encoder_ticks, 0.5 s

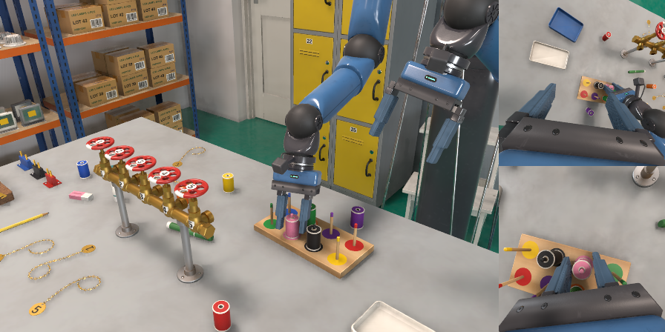R joints 2 7 77 6 -60 164, 559 -209 46, 40 8 -91, 21 -98 0, 40. L joints -22 18 106 5 -99 -164, 559 3 288, 35 -24 -90, -17 -97 19, 94. Torso joints 816. Base. Camera 1250 163 606, -73 -50 -47, -55 84 -4
2067,2125,2919,2120,1364,3918,40,1799,2249,3252,2106,925,181,94,816,0,0,2048

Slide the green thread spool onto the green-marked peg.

2064,2086,3085,2115,1230,3924,44,1799,2249,3252,2106,925,181,94,816,0,0,2048
